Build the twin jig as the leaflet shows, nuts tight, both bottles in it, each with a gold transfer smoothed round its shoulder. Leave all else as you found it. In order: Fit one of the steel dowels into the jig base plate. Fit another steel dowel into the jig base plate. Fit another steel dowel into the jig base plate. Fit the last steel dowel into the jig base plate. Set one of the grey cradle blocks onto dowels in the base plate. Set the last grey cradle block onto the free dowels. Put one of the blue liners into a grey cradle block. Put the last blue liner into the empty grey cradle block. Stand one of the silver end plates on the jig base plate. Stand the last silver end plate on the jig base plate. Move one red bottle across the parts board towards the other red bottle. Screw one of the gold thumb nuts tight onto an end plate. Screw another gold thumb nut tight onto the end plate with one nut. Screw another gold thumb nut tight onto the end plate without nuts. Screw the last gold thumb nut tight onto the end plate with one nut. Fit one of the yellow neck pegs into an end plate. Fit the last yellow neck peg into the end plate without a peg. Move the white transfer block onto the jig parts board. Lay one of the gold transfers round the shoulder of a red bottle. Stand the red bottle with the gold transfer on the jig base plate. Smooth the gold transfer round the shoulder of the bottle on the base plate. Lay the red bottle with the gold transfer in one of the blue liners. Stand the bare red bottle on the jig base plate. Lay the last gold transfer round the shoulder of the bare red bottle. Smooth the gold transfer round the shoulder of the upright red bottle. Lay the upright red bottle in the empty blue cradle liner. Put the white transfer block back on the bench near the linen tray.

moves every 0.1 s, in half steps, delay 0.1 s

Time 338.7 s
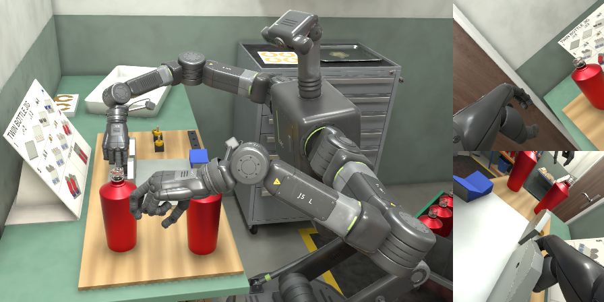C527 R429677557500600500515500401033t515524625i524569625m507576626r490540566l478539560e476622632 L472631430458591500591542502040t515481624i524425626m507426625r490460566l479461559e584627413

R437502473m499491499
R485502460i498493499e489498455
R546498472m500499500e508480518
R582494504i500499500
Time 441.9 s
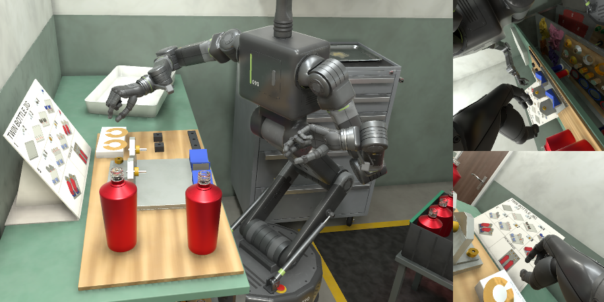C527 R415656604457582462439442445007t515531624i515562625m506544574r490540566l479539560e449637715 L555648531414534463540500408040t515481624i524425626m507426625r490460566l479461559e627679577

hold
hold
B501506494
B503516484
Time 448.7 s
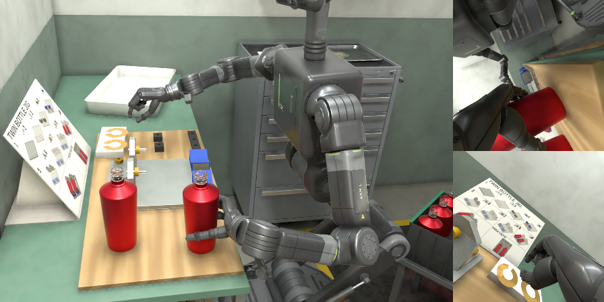C527 R431656606444582485421442478007t515531624i515562625m506544574r490540566l479539560e512637689 L492671479411534531467500406096t515512623i521394624m504393625r488393622l472395602e588678472

L498500499
L498500499500500500500l500501501
Lt500498501i500501500m500501500r500501500
Lt500489502i500505501m500505500r500505500
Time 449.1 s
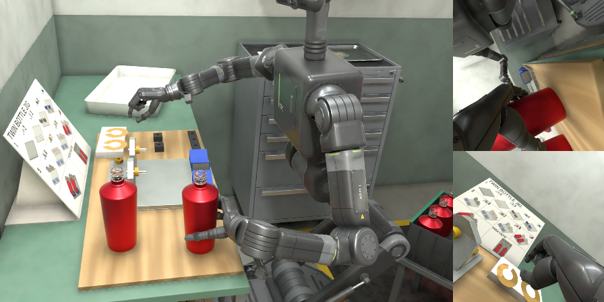C527 R431656606444582485421442478007t515531624i515562625m506544574r490540566l479539560e512637689 L492671479411534531467500406096t515512623i521395624m504393625r488393622l472395602e588678472

Li500506501
Li500508501m500505500r500504500
Lt499495500i500506500m500505500r500504500
Lt499496500i500505500m500505500r500504500
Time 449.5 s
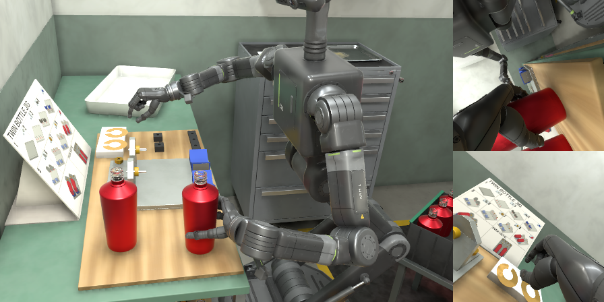C527 R431656606444582485421442478007t515531624i515562625m506544574r490540566l479539560e512637689 L492671479411534531467500406083t515501625i521404626m504400625r488399622l472396602e588678472

Lt500501500i500504500m500505500r500504500
Li500505500m500505500r500504500
Li500505500m500505500r500504500
Li500505500m500505500r500504500
Li500501500m500505500r500504500
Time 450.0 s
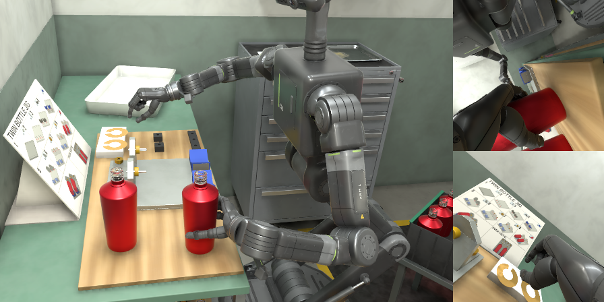C527 R431656606444582485421442478007t515531624i515562625m506544574r490540566l479539560e512637689 L492671479411534531467500406078t515502625i521410625m504407625r488405622l472395602e588678472

Li500499500m500505500r500504500
Li500499500m500505500r500504500
Lm500505500r500504500
Lt500488501i500507500m500503499r500507500
Lt501465499i500518500m500508499l500501501
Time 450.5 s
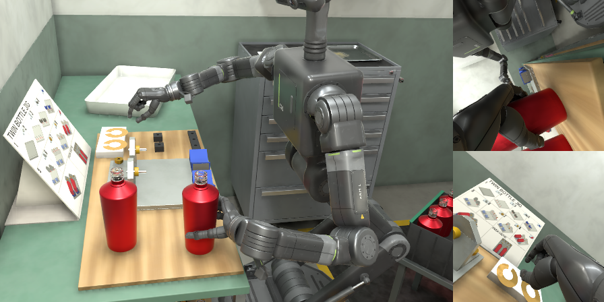C527 R431656606444582485421442478007t515531624i515562625m506544574r490540566l479539560e512637689 L492671479411534531467500406074t516501625i521411625m504413625r488413622l472396602e588678472

Lt503445490i499528497m500514498r500507499l500503502
Lt504442487i499529496m500516497r500508499
Lt503443486i499531495m500518497l500504502
Li500531495r500509500
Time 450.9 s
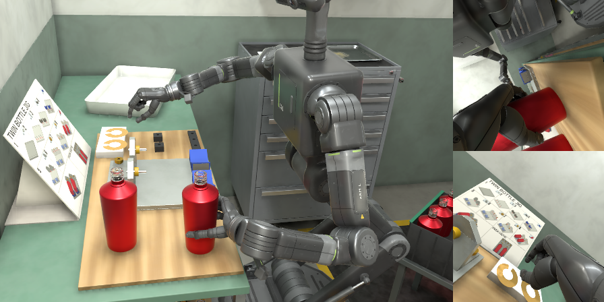C527 R431656606444582485421442478007t515531624i515562625m506544574r490540566l479539560e512637689 L492671479411534531467499406069t517497625i520413625m504413625r487413621l472397603e588678472

Ll500502501
Li500532495l500499500
R501508498499502504500 L500488500
R501520498499504508500 L498470499
R503538499496508516500 L498446499t499444486l500503502
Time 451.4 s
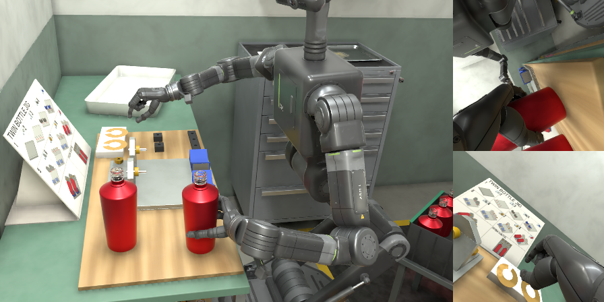C527 R431657605443581485422441479007t515531624i515562625m506544574r490540566l479539560e513639689 L492670479411535531467500406069t520497625i520412625m503413625r487414622l472398603e587678472

R502552501494512521500 L500424500
R504560499495514526500 L502410501
R505560498495514526500 L502404501t496444486r501508499l501501500
R501550498495510519500e518552473 L502416501
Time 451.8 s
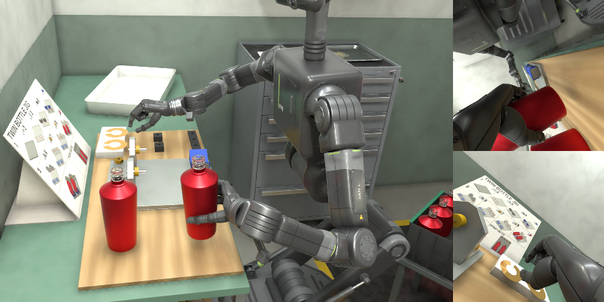C527 R431668605430570488431429488007t515531624i515562625m506544574r490540566l479539560e518652685 L492654479411535531467500406069t520497625i520412625m503414625r487414622l472400605e583674465

R490534498498506512500e505528481 L502438501t495444486m501518497l500498499
R487518500e498514487 L500462500l500505503
R492510499 Ll500497498
Lt496444486i500532495l500499499
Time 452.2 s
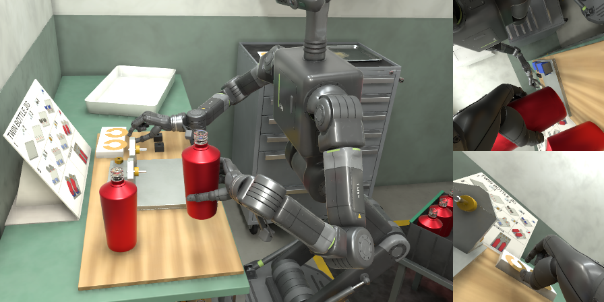C527 R430675605424564490436424492007t515531624i515562625m506544574r490540566l479539560e519657682 L492643479411535531467500406069t518497625i520413625m504413625r488414622l472401605e580670461

hold
Ll500498499
Ll500516506
Ll500499500
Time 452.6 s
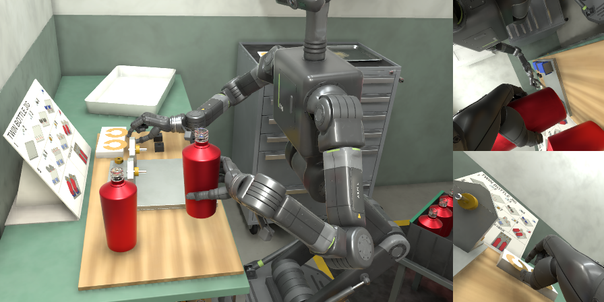C527 R429675604424565490436424491007t515531624i515562625m506544574r490540566l479539560e519657682 L492643479411534531467500406069t516497625i521413625m504413625r488413622l473398603e580671461

Ll500508504
Ll501508503
Ll501498499
Lt495443485l501496498
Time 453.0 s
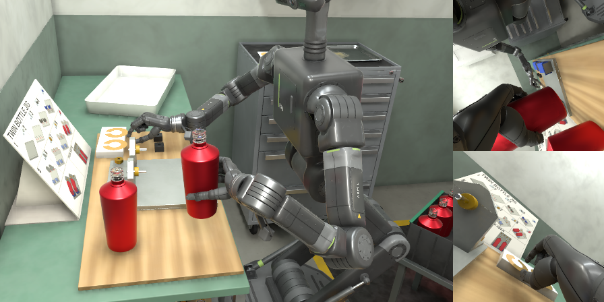C527 R429675604424565490436424491007t515531624i515562625m506544574r490540566l479539560e519657682 L492643479411534531467500406069t518498625i521413625m504414626r488414622l472404607e580671461

Ll501501501
L501494503i500531495m501517497l500498499
R501498503 L503494503
hold
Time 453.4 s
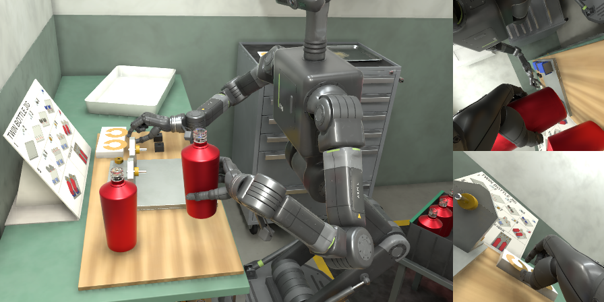C527 R429675605424565490436424491007t515531624i515562625m506544574r490540566l479539560e519657682 L492643479411534531467500406069t516497625i521413625m504414626r488413622l473398603e580671461

R501498503
Lr501509500l500499500
hold
R499500502
R492508499
R484516496
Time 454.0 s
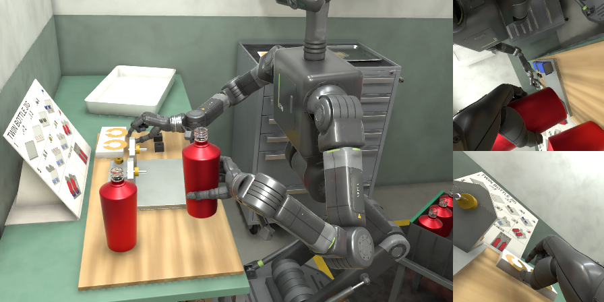C527 R429675605424565490436424491007t515531624i515562625m506544574r490540566l479539560e519657681 L492643479411534531467500406069t515497625i522413625m505413626r489413622l473395602e580671461

R482518496
R484514498499502502500
R485510499
R487508500
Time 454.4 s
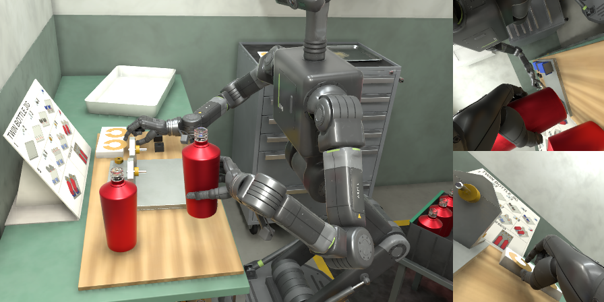C527 R425679604424564490437423492007t515531624i515562625m506544574r490540566l479539560e518660679 L492643479411534531467500406069t515497625i522413625m505413626r489413622l473395602e580671461

R487506500 Lt499444486r500508499
R489502500
hold
hold
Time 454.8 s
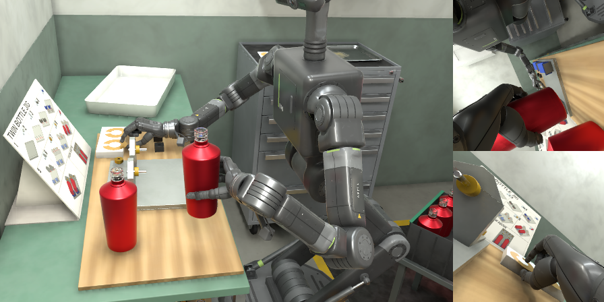C527 R423680604424564490437423492007t515531624i515562625m506544574r490540566l479539560e517660677 L492643479411534531467500406069t515497625i522413625m505413626r488413622l473395602e580671461

R502500501i500499500
Rt500505500i501495500
hold
Ri501495500
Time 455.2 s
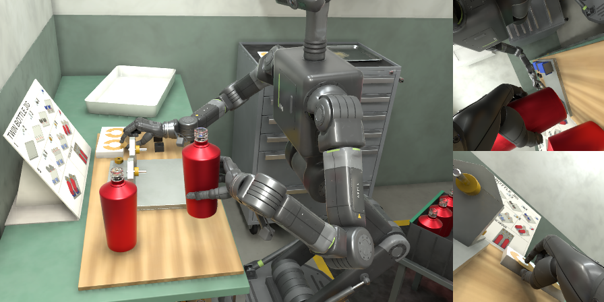C527 R423680604424564490437423492002t515534624i516558626m506544574r490540566l479539560e517660677 L492643479411534531467500406069t515497625i522413625m505413626r488413622l473395602e580671461

Rt500504500i500497500 Lr500509500l499501501
Rt500502499i500497499m500500499r500500499l500500499
Rt500501500i500499500m501500500r500500501l501500500
Rt500501499i500497499m500500499r499500500
Rt500501500m500500498r500500499l500500499
Ri500501500m500500501r500499500l499500500
Ri500499500m500499500
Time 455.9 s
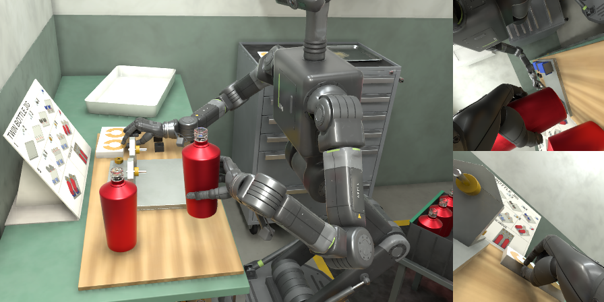C527 R423680604424564490437423492000t516538624i516554625m506544574r490540565l478539559e517660677 L492643479411534531467500406069t515497625i522413625m505413626r488413622l472395602e580671461

Rm500500499r500500499l500500499
R499496502m500500497r500501498
R499494502t500501500l501501498
R497490501r500501498
R497484501i500499500m500500499 Lt500444486
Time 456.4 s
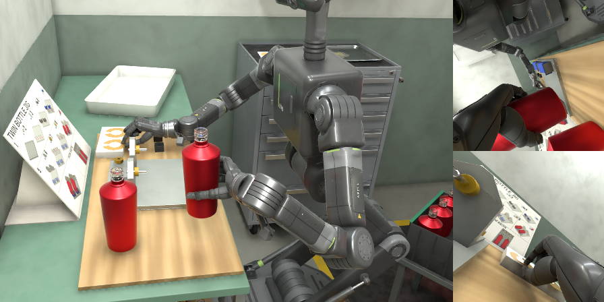C527 R423679604424564490437423492000t515538624i516553625m506544571r490541564l479540557e517660677 L492643479411534531467500406069t515497625i522413625m505413626r488413622l472395602e580671461

R496482501l500500499
R496480501
R494482500t500501500i500498500
R493482502i500499500
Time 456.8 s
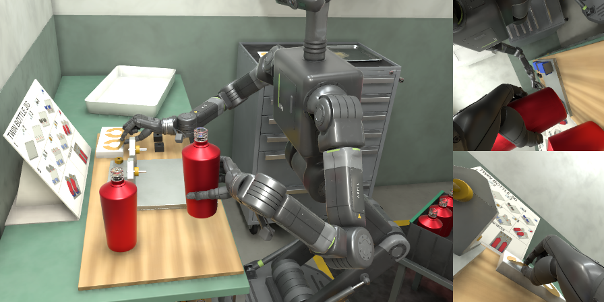C527 R422676603424564490437423492000t515538624i516553625m506544570r490541563l479540556e516659678 L492643479411534531467500406069t516497625i522413625m505413626r488413622l472395602e580671461

R496488501
R499494502m500500501l500500501
Rr500500501
hold
hold
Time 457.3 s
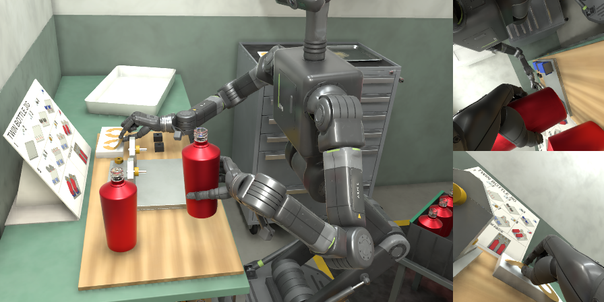C527 R421674603424564490437423492000t515539624i516553626m506543572r490541563l478540557e515659678 L492643479411534531467500406069t516497625i522413625m505413626r488413622l472395602e580671461

hold
Rm500500501
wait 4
R497492501501500492500
R494486500502500484500
R489482500502500477500e470466506
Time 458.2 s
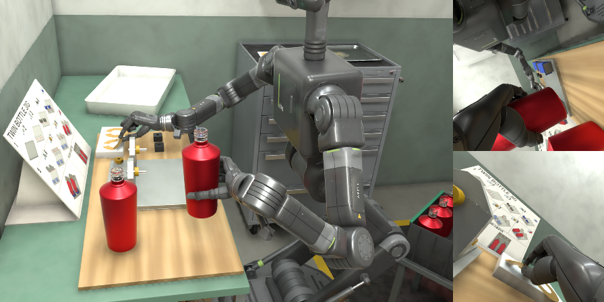C527 R420673603427568491432427492000t515539624i516553626m506544572r490541563l478540557e513657678 L492643479411534531467500406069t516497625i522413625m505413626r488413622l472395602e580671461

R489482500503500474500
R487478500505500470500
R485476499504500465500
R484476498505500463500
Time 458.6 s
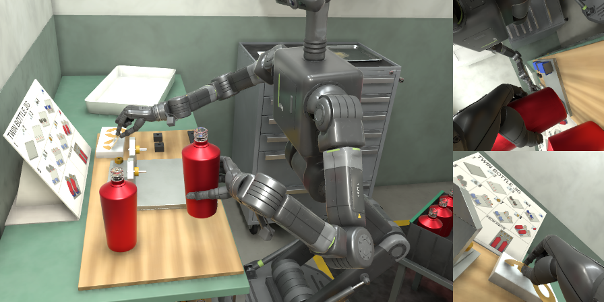C527 R418670603444582493418443490000t515539624i516553626m506544572r490541563l478540557e506649678 L492643479411534531467500406069t516497625i522413625m505413626r488413622l472395602e580671461

R482478498505500463500l501499501
R482482498505500463500 Lt501444486m499517497l501500500
R479482499504500465500
R479482499504498465500
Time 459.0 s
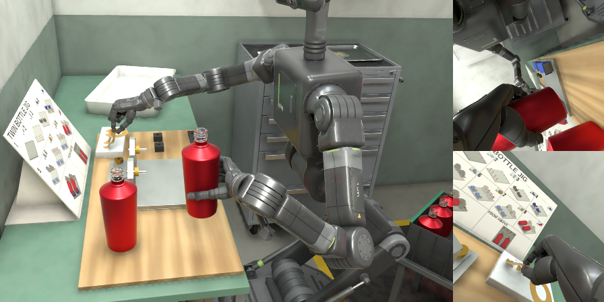C527 R415667603467594497406467488000t515539624i516553626m506544572r490541564l479539558e497642673 L492643479411534531467500406069t516497625i521413625m504413626r488413622l473395602e580671461

R479482499504500465500
R480484497503500467500
R482486498502500471500
R485488499503500475500e470474472
